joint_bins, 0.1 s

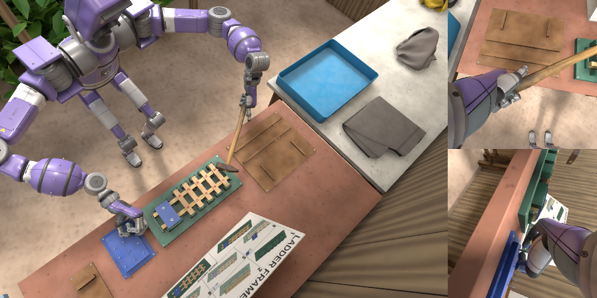R joints 130 70 -119 107 -7 -38 31, 648 -373 825, 69 -61 -40, 66 75 1, 5, tips 17 33 106, 18 61 108, 6 43 74, -10 40 66. L joints 122 53 -77 79 97 -89 61, 570 240 880, -43 -54 -72, -71 -28 64, 0, tips 64 -97 78, 22 -39 63, 6 -41 53, -12 -40 47. Torso joints 275. Base. Camera 890 -285 1770, -23 36 -90, 74 67 8

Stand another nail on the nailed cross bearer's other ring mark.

128 128 128 128 128 128 128 12 128 129 128 128 127 128 128 128 128 128 128 128 128 128 128 128 128 128 128 0 128 128 128 128 128 128 128 128 128 128 128 128 128 128 128 128
